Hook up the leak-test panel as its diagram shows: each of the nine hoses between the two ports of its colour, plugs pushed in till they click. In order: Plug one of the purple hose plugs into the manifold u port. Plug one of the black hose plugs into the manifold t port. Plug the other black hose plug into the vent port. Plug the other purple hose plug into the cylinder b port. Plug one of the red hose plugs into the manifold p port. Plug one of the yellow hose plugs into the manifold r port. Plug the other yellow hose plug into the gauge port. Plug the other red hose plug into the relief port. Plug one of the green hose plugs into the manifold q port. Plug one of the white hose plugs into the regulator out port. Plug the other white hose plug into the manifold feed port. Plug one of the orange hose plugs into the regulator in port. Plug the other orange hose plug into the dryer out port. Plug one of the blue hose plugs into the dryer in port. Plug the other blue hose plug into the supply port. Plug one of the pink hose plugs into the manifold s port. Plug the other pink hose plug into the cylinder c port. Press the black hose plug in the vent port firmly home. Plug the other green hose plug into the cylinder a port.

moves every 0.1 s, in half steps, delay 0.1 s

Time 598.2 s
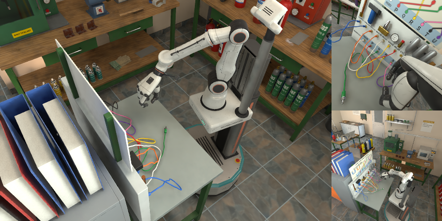C550 R481804515494599491431489429012t524543655i525590657m509562605r486557594l470555585e596696546

R521512481509464495500
R519512480507464495500
R518512482507466495500
R520512482507466495500
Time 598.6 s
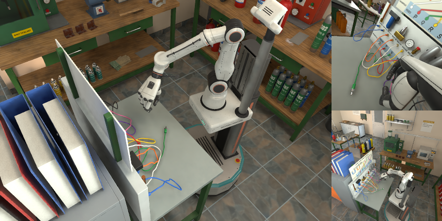C550 R486807511498600498452497412012t524543655i525590657m509562605r486557594l470555585e589695546

R520512482507466495500
R518512482507466495500
R518512482507466495500
R518510482505466495500
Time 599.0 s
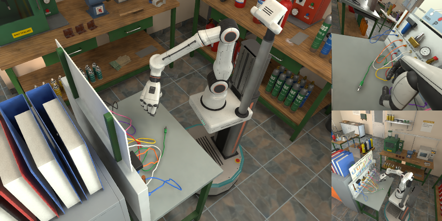C550 R490810508501600504477504403012t524543655i525590657m509562605r486557594l470555585e582695546

R520512484505466495500
R518510484505466495500
R518510484505466495500
R518510484507466495500
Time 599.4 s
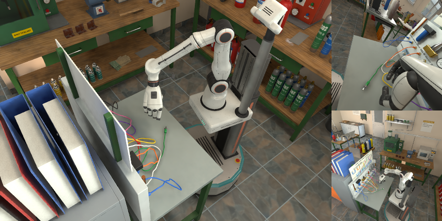C550 R495812504503600509504509401012t524543655i525590657m509562605r486557594l470555585e575695545

R518512484507466495500
R516514484505466495500
R516514486505466493500
R516514486505466493500
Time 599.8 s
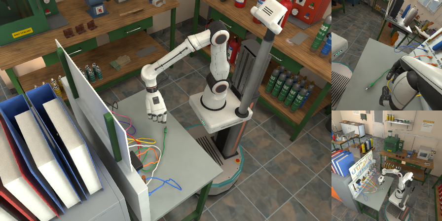C550 R498815501503599515531514406012t524543655i525590657m509562605r486557594l470555585e568696542

R514514488505466493500
R514516488505466493500
R512518487505466493500
R512518487507466493500
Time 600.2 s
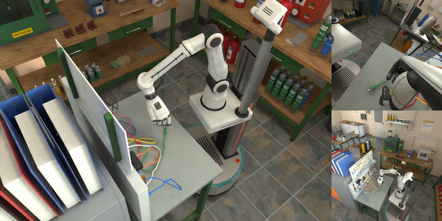C550 R501819498503598520555515418012t524543655i525590657m509562605r486557594l470555585e561699538

R511518489507466491500
R509518491505468491500
R507522491505468491500
R508524489507466491500
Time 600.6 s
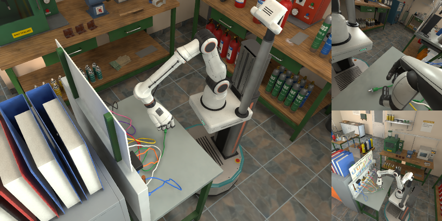C550 R504823495503596526576515436012t524543655i525590657m509562605r486557594l470555585e553702532

R508526489507466491500
R507526491507468491500
R505530493508468489500
R503534492508468487500
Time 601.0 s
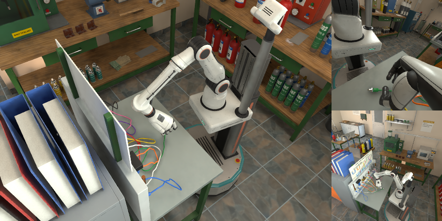C550 R505829493502595532591511459012t524543655i525590657m509562605r486557594l470555585e545707524

R502542488508468487500
R502548488509472489500
R501548490508478489500
R501544490505484491500
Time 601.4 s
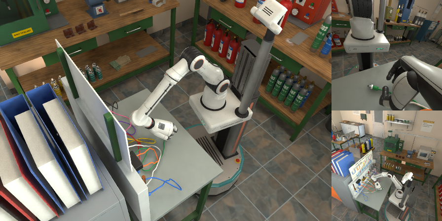C550 R505838491503592539598504482012t524543655i525590657m509562605r486557594l470555585e537716514

R501530492503492496500
R503514496
R502500502500500502500
hold
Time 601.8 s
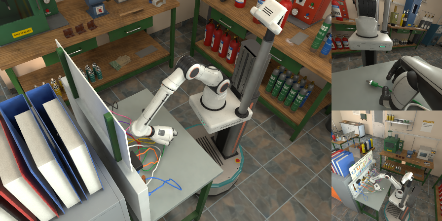C550 R505845489505591542599500490012t524543655i525590657m509562605r486557594l470555585e533722508

hold
hold
R500508516t500505500i501495500
R500516530
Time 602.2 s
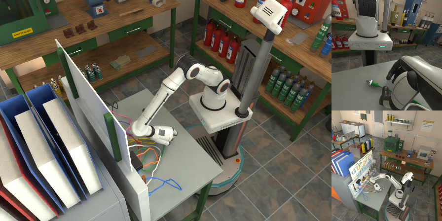C550 R505845489504591542599500490012t524543655i525590657m509562605r486557594l470555585e533722508

R500520530
R501520522t500500499i500498499
R502520514t500502499i500496498m500500497r500500498l500500498
R501518508t500497500i500499500m499500500r499500500l501500500
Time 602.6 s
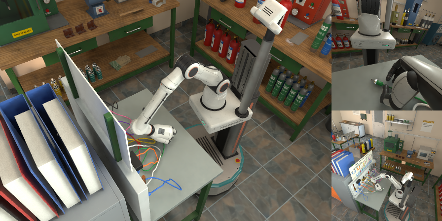C550 R505849495504591542599500490005t524548654i526586657m509562605r486557594l470555585e531723510

R501516504t500501500i500497500m500500499r500500499l500500499
R501514504t500500501i500501501m500500502r500500501l500500501
R502508502
hold
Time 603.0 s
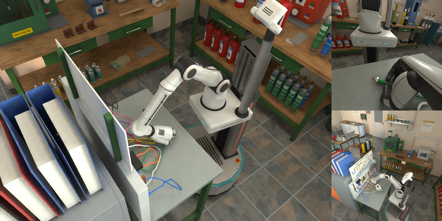C550 R505853496504590542599500490004t524548654i526583657m509562604r486557593l470555584e529724509

hold
hold
Rt500505500i500495500
hold
Rt500505500i501495500
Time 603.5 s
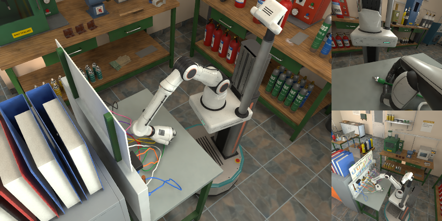C550 R505854496504591542599500490003t525549655i526584657m509562605r486557594l469556584e529725509

Rt500504500i501494500
hold
Rt500499500i500494500
Ri500494498
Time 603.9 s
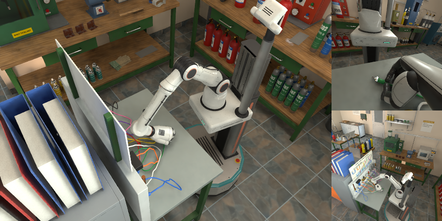C550 R505854496504591542599500490000t524554655i526578658m509562605r486557594l469556584e529724509

Rt500501499i500498499
Rt501508497i502494496m500500498r500500498l501500499
Rt501513494i502489493m500499495r500500496l501501496
Rt501510495i502491494r500500496
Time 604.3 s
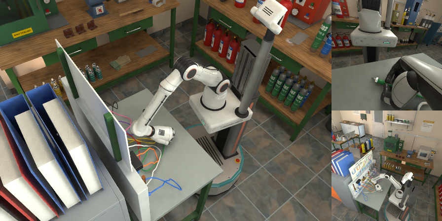C550 R505854496504591542599500490000t524553655i527576657m509562605r486557593l470556584e529724509

Rt501507497i501493496m500500495r500500496l501501496
Rm500500495r500500496l501501497
Rr500501496l501501497
Rm500500496r500501496l500501497
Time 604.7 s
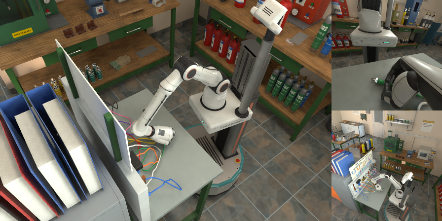C550 R505854496504591542599500490000t524555654i527575657m509561598r486557588l470557579e529725509

Rm500500496r500501496l500501497
Rm500500496r500501496l500501497
Rm500501496r499501496l500501497
Rr499501497l500501497
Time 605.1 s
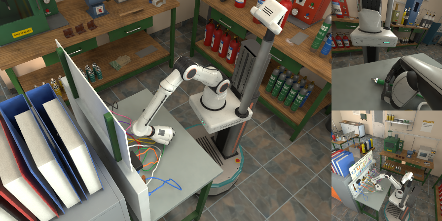C550 R505854496504591542599500490000t524555654i526575657m509561593r486558583l470558575e529724509

R502490502m500502498r499502498
R502476502m500502498
R500466502r500502499
R500464502
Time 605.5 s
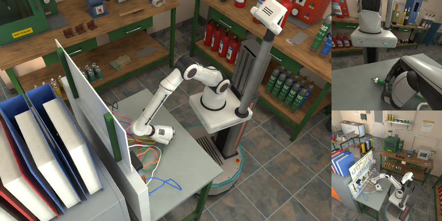C550 R505851496504591542599500490000t524555654i526575657m509563590r486560580l469559572e530723510

R501474504t501508497i501493496
Rt501507497
R502498502
hold
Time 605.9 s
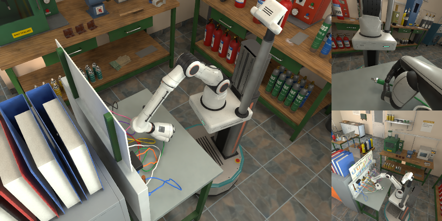C550 R505846496504591542599500490000t524555655i526575657m509564589r486561580l469559572e533721511

hold
hold
hold
R502474502
R502448502
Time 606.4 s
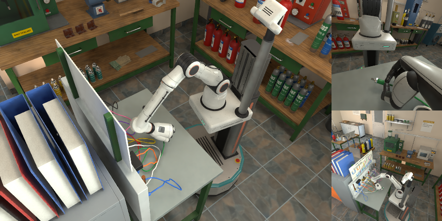C550 R505846496504591542599500490000t524555655i526575657m509564589r486561580l469559572e532721511

R502428502497504504500t501508496i502492495
R501422504495512507500t501510495i502490494
R499434504492522511500t501511495i502489494
R499454504490528513500t502513494i503488493
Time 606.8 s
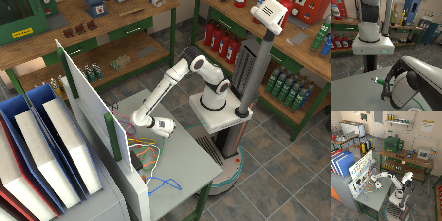C550 R505832496502592540599503486000t524555654i527575657m509564589r486561580l469559572e539713516

R498466502490532513500t502514493i503487492
R498470502492534513500t502515492i502486491
R498474502492534511500
R500476502493534509500
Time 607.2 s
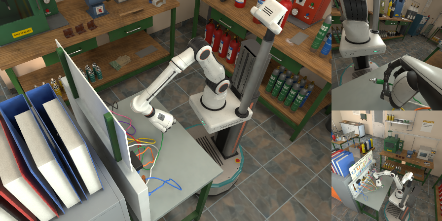C550 R504824495501594533592512463000t526556654i532574657m509564589r486561580l469559572e547706525

R498478502493534509500t503514493
R498480502493532509500
R496480501491532509500
R496480501491534509500
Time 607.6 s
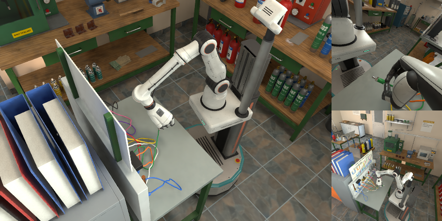C550 R504820495502596528578515440000t523556654i527574657m509564589r486561580l469559572e553702532

R496480501493534509500
R496480499493534509500
R494480499491534507500
R494480499491534507500
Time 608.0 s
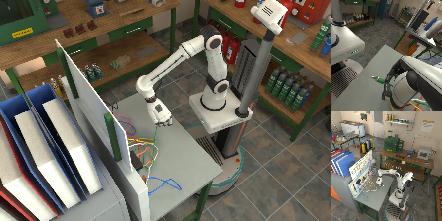C550 R502816494503598521559516421000t523556654i527574657m509564589r486561580l469559572e561698537

R494482499491534507500
R494480499493534507500
R492480499491534507500
R492480497491534507500i503486492
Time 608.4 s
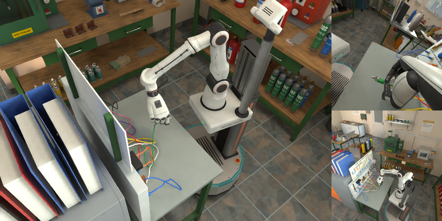C550 R501812493503599515535513407000t523556654i527574657m509564589r486561580l469559572e569696541

R490480497491534507500
R490480497491534507500
R490478499491534507500
R488478498489534507500
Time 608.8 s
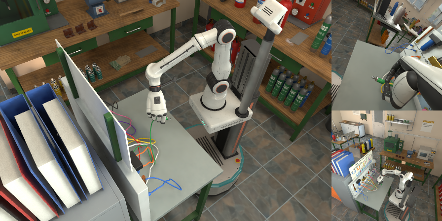C550 R498808492501600508508507401000t522556654i526574657m509564589r486561580l469559572e578695545

R486480498489534505500
R486482498489534505500
R484482498489532505500
R482482498489532505500
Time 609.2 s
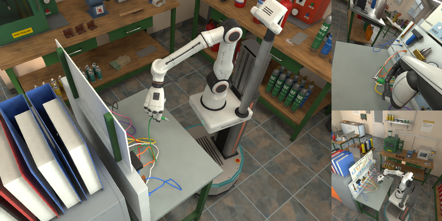C550 R495804491499600500482500402000t522556654i526574657m509564589r486561580l469559572e587695547

R482484500488534502500
R480484501488534502500
R477484503488534502500
R478486501488532500500
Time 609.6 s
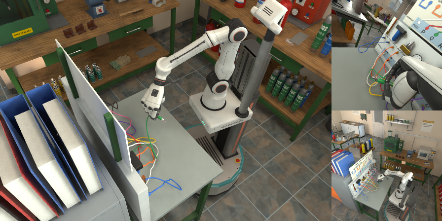C550 R491800490497600491457491410000t522556654i527574657m509564589r486561580l469559572e593695548

R477490503488532500500
R475490503488534500500
R475492505488534498500
R473492505488534498500
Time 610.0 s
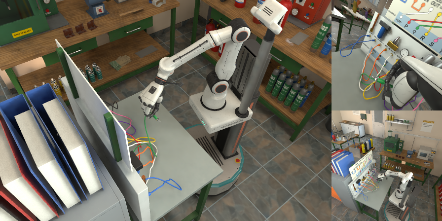C550 R485798490494598483436483425000t522556654i527574657m509564589r486561580l469559572e597696549

R473494507488534498500
R475496507488532498500
R475496507486532498500
R475494509486532498500
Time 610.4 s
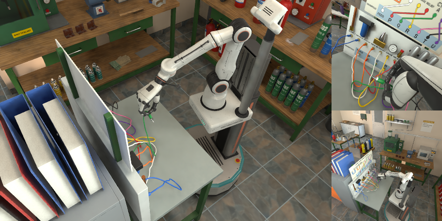C550 R479797490491597475418479446000t522556654i527574657m509564589r486561580l469559572e598696549

R473494509488534498500
R471494508488534498500
R468496510490534501500
R464496511494534503500
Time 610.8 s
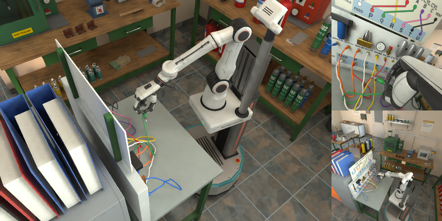C550 R472796492487594468407477471000t522556654i527574657m509564589r486561580l469559572e598696550

R462496509497532506500
R463498507501530506500
R465500507503528506500
R467500508501530504500
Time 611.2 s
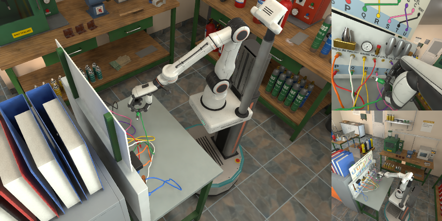C550 R464796494476592469404474495000t522556654i527574657m509564589r486561580l469559572e595696550

R469502506496532501500
R475504505490532499500
R479506503486530498500
R481506504486528498500
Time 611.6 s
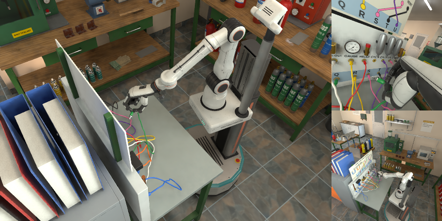C550 R456797495469591473405474519000t522556654i527574657m509564589r486561580l469559572e589695548

R484506502484528496500
R484508502484528496500
R484508500484528498500
R484510500484530498500
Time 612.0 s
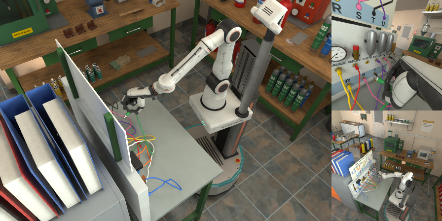C550 R452798495465588469412480542000t522556654i527574657m509564589r486561580l469559572e583695546

R482508500486530496500
R480508497486530496500
R480510497484530498500
R476512497486528498500
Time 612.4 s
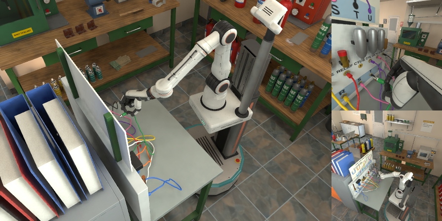C550 R448800495460585467424488564000t522556654i527574657m509564589r486561580l469559572e577695542

R470512496486528498500
R461512489486528500500
R454512482490524501500
R452512478494516499500
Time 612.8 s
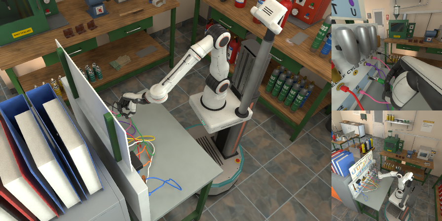C550 R441803493453582467440497580000t522556654i527574657m509564589r486561580l469559572e567697536

R455510476
R459506474
R465502475500500502500
R467502477
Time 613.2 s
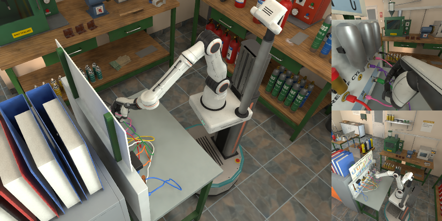C550 R430806487451582469446500584000t522556654i527574657m509564589r486561580l469559572e557701529

R470502482
R483500490
hold
R502496502
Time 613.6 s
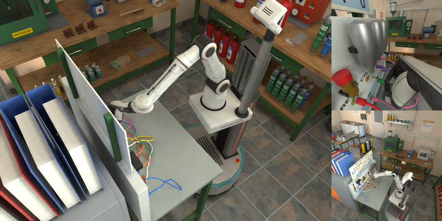C550 R424807483451582469446499584000t522556654i527574657m509564589r486561580l469559572e552704525

hold
hold
R496500501498494500500
R492502501498488500500
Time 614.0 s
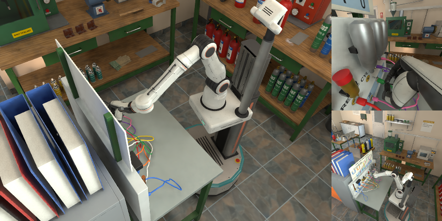C550 R424807483451581469446499584000t522556654i527574657m509564589r486561580l469559572e552704525

R492504501500484500500i503486491
R492502499500480502500
R492502501500484502500
R494502501500492500500
